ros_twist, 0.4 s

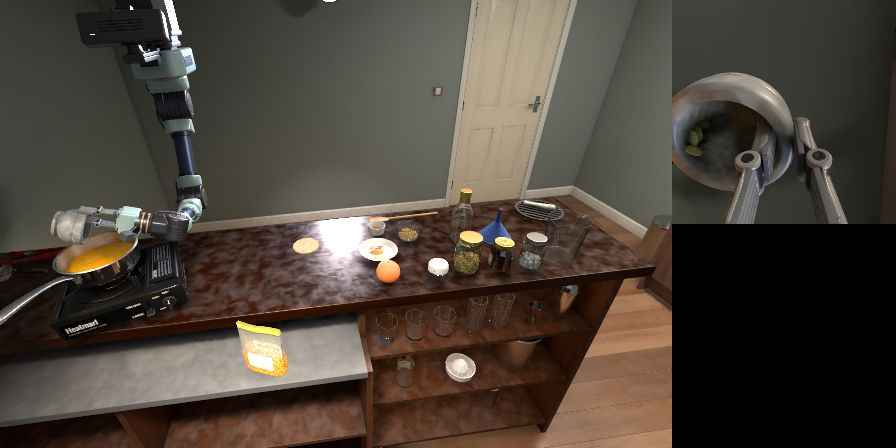R 490 -160 1354, 15 -91 39, -7 38 92, 15. Base. Camera 1388 464 1786, -85 7 -52, 12 99 -5

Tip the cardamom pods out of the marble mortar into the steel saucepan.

twist: {linear: {x: -0.005, y: 0.027, z: 0.023}, angular: {x: -0.39, y: -0.07, z: 0.01}}
gripper: {position: 0.000}
cmd_vel: {linear: {x: 0.000, y: 0.000}, angular: {z: 0.000}}
